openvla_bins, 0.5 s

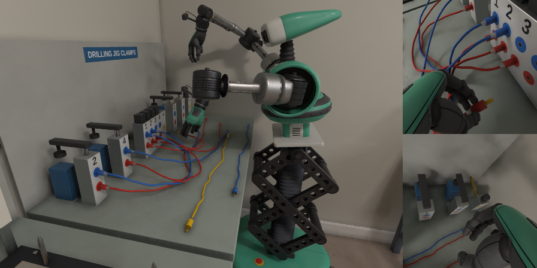R -29 -389 1216, 10 99 9, -50 -3 86, 25, tips 15 27 124, 24 67 125, 6 67 125, -10 40 66, -21 39 59. L -75 -5 1127, -31 75 58, 26 -53 81, 9, tips 16 -36 124, 23 -61 126, 6 -58 124, -10 -43 56, -22 -42 51. Base. Camera 1310, 0 -94 -35

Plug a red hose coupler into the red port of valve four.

128 128 128 128 128 128 66 128 128 128 128 128 128 128 128 128 128 128 128 128 128 128 88 141 131 130 119 125 0 129 121 125 128 130 127 127 131 127 128 128 128 128 128 128 128 128 128
